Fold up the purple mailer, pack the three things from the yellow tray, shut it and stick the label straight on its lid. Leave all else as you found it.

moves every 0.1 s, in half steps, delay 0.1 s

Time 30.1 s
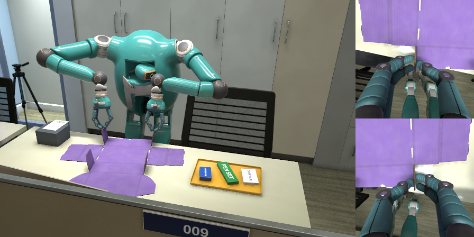C524 R406664597508597476400508502008t500487645i512512647m488511646e333589635 L473665595491597477400492505007t500513645i512488646m488489646e552620614

R435490419516498489500i500506500e482480521 L556490415514502511500t500506500
R424512418514498488500t500497500e488498513 L567510413514502511500t500503500i500497500e546482529
R420520423514498488500 L572516414514502511500
R417536438514498488500 L575534429514502511500i500499500
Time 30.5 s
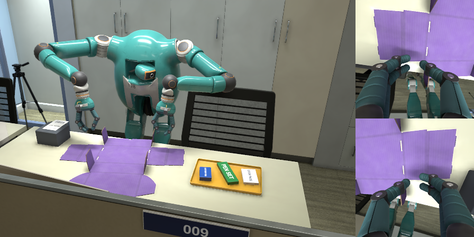C524 R391664580517598488402517503019t500481645i512518647m488517646e330588638 L486666576483598489402483505019t500519645i512483646m488482647e561614619

R415548449513498490500 L579546441514502511500
R412560464514498491500 L581560455514502511500
R419560472513498490500 L576558465513502510500
R451538486 L549538481508500506500
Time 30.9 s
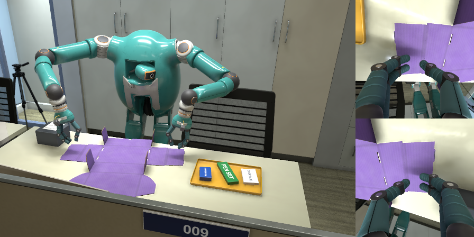C524 R375674572525597497403525504020t500481645i512518647m488518646e331594638 L501676567475597499403475504019t500519645i512482646m488482647e565615623

R482514497
R498500499499500502500 L502500501
hold
hold
